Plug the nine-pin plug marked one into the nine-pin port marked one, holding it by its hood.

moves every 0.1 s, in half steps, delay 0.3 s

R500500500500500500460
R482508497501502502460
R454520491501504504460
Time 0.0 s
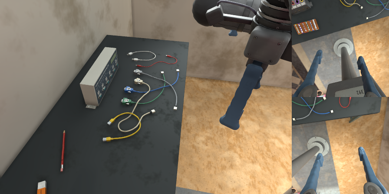C543 R597599463500600500516500599124e549553397 L551574321500600500560500580124e531517240

R419534483502506506500
R397546478502508509460
R382552475503510510462
R378554473503512513500
R375554473503512513500
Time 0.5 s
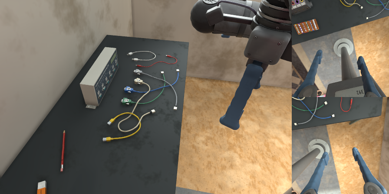C543 R588602461498600501518499598076e547556393 L551574321500600500560500580124e531517240

R375554473503510513500
R373556474503510513500
R375556476503510513500
R375554476504512512500e519578451
R375554476506512513500e524576457
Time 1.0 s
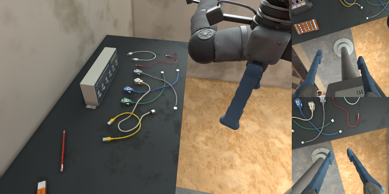C543 R562614456490599504526499596047e545573378 L551574321500600500560500580124e531517240

R373554474504510515500e530580468
R373554474504510515500
R375554476503510513500
R376554475503510513500
R380552477503510513500
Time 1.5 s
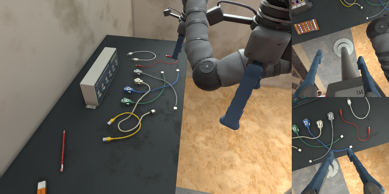C543 R535625450483598508534498594047e550591368 L551574321500600500560500580124e531517240

R384550476503508513500
R389546477504508512500e522532508
R394544481503508510500
R409538484503506510500
R427528487
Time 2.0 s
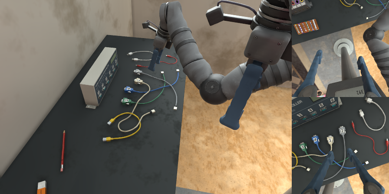C543 R512636445478597511541499591047e558606369 L551574321500600500560500580124e531517240

R452516492504502507500
hold
hold
hold
hold
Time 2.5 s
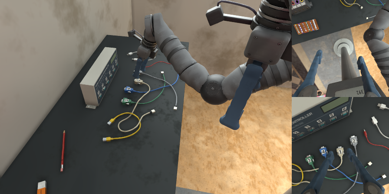C543 R494644441473596513544500590047e559607369 L551574321500600500560500580124e531517240

R500500503500500500500
R498500501500500500493
R498508501
R500522500
R500538500
R499548498
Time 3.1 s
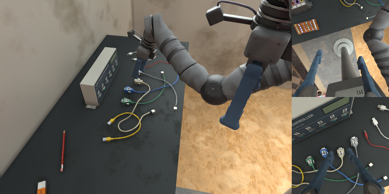C543 R493644442472595514545500590047e559607369 L551574321500600500560500580124e531517240

R499548498
R499544498
R500534500
R500524500
R500514500
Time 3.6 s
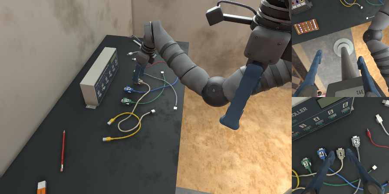C543 R492651441472595514545500590040e560609369 L551574321500600500560500580124e531517240

hold
hold
R500500500500500500460
hold
hold
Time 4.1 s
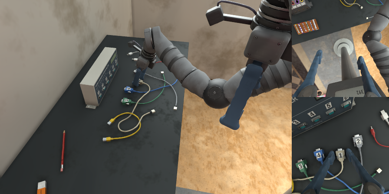C543 R492656441472595514545500590040e562611369 L551574321500600500560500580124e531517240

hold
hold
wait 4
Re490488490
Re479474478
Re470460470
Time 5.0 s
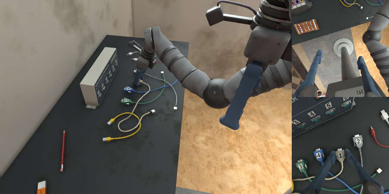C543 R492656441472595514545500590030e562611369 L551574321500600500560500580124e531517240

R500500500e468454470
R500492500502496499500e475460479 L495506507504498499460
R499474498500486500500e483474495 L487516519510496497460
R499458496498474501500e491484508 L474530531516492495460
R500450490495464504500 L466538543522488495500
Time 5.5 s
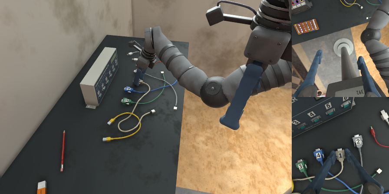C543 R492656442472595513544501590030e558605365 L551574321500600500560500580124e531517240

R502456483495456504500 L461546550526486494460
R504466476495454507500 L459548554529486492460
R504478471497452505500 L457550555531486493500
R505486468495452507500 L456552557532486492500
R503488466495452504500 L456552559532484492500
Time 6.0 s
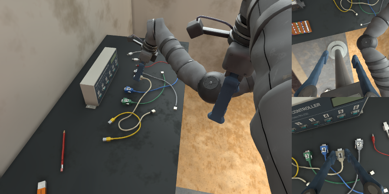C543 R492648440468595505523502597030e555601365 L545581329504599514554486583084e528526239

R505488468495452504500 L454552558532484492500
R505488465495452504500 L454550558532484492500
R506488467495452507500 L454550558531486493500
R506488467495454507500 L454550558531484493500
R505486468495454507500e492484509 L454552558531484493500
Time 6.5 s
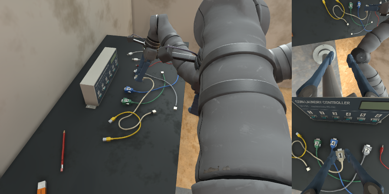C543 R493645433465593491488505599030e554600366 L536592341507593536543464583047e524544236

R506486467495452504500e490480510 L454552558532484492500
R506486467495452504500 L454550558532484492500
R506488467495452504500 L454550558533484493500
R507488468497452505500 L454550558533484493500
R506488467495452507500e480458501 L453550556532484492500
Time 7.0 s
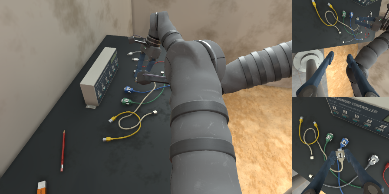C543 R495642425467591476454507589030e553598368 L526603353508582556531444577047e524562235

R507488468495452504500e471434493 L453548556532486492500
R508486465495452504500e468424493 L453550556531484493500
R508486465495452504500e471422493 L453550556531484493500
R508486465497452505500e476428496 L454548558533484493500
R506488467497452505500e482438500 L454548558533484493500
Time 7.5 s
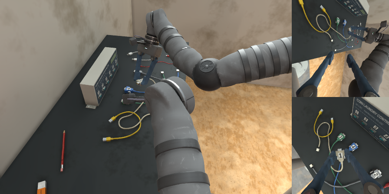C543 R496640419473589463429507570030e550591369 L517613364505568573520428566047e528582236

R506486467498452504500e486444501 L456548557532484492500
R507488468498452504500e487442503 L460544558531484493500
R507486468497452505500e488444504 L467538561528484493500
R509486467495452504500 L474528563526486494500
R509486470495454504500 L480522560525486495500
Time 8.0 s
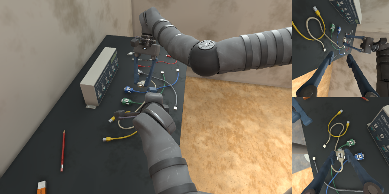C543 R498637411486587453407505537030e545577368 L506624378500548588508413548047e535599242

R507488468495454504500 L486518558523488497500
R508488472497458505500 L489514550520490496500
R505490478498466504500 L494510541515492496500
R503494485498476501500 L497506528510494497500
R501496492 L498502517
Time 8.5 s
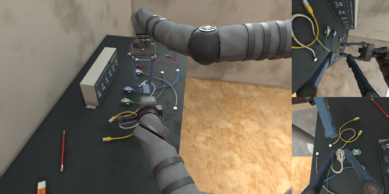C543 R500634405500585447400502503030e543567369 L502630390493532595500405532047e543611253

hold
hold
hold
L502504512
L501506523
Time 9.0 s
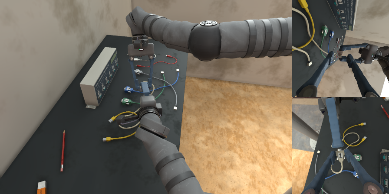C543 R500633402507585447401501489030e543564369 L501631395491526596497404526047e547614259

L498510533502498499500
L495512535
L495512535
L497510534
L497506525
L498504520
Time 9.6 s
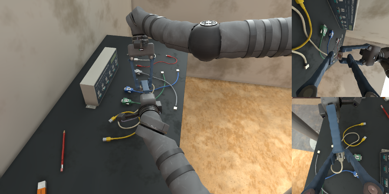C543 R500633402506585447401501489030e543564369 L501632399490526596497403526047e548614264

hold
hold
hold
L500500500500500500460
L500500500500500500460
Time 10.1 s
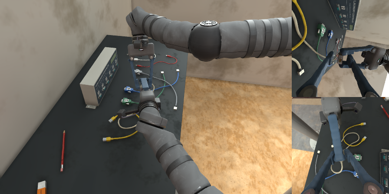C543 R500633402506585447401501489030e543564369 L500634405490526596497403525047e549613270

L500500500500500500460
hold
hold
L500500500500500500464
hold
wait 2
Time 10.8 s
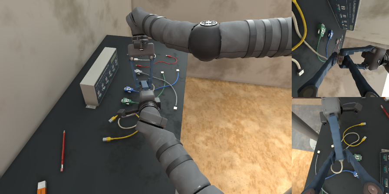C543 R500633402506585447401501490030e543564369 L500634405490526596497403525015e549613271

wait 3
R500500500500500500540
R500500500500500500540
R500500500500500500540
R500500500500500500540
R500500500500500500527
hold
hold
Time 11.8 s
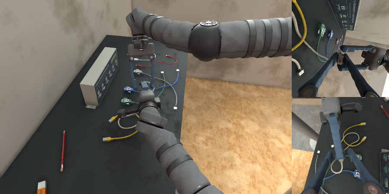C543 R500633402506585447401501490053e543564369 L500634405490526596497403525014e549613271

hold
R500500500496500501500 L500500500501496486500
R501500502492500499500 L500500500502490462500e507504505
R501500502486500499500 L500500500507482430500
R501498502483500498500 L501500502510474402500
R500498500482500500500e505488545 L500500500512468382500
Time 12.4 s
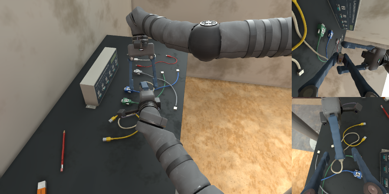C543 R500633402506584447401501489080e543564369 L500634405490526596495403525014e549613271

R500498500482500500500e505486547 L500500500513466373500
R498498501483500498500e508488548 L500498500513464371500
R498496501483500498500e508494548 L500500500513464371500
R498498501483500498500e511498548 L500500500513464371500
R501496502483502498500e512500550 L500500500513464371500
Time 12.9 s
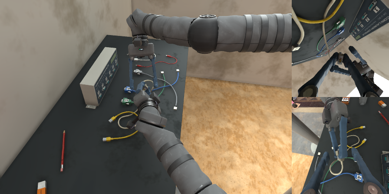C543 R500633402507578437401501489080e544562378 L500634405490526596430429512014e551614272

R498498501486502499500e510502541 L500500500513464371500
L500500500515464369500
R500498500496500501500 L500500500515464369500
L500500500513464371500e524512519
L500500500513466373500e524512519
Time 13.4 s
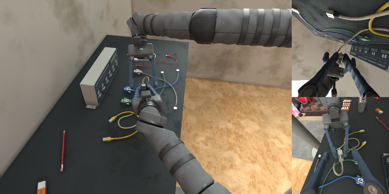C543 R500632402508570429401501490080e546562388 L500634405490526596401508488014e554617274

R500500500 L500500500511468380500e524510519
L500500500509472397500
L500500500508478418500
L500498500505484447500
L500500500503492472500
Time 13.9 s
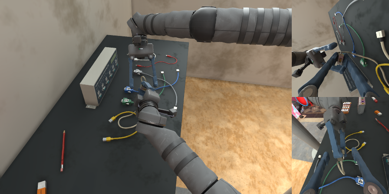C543 R500632402508568427401500490080e546562390 L500634405490526596463589472014e559619278

hold
hold
hold
R502502496500500500470
R502504493500500500460
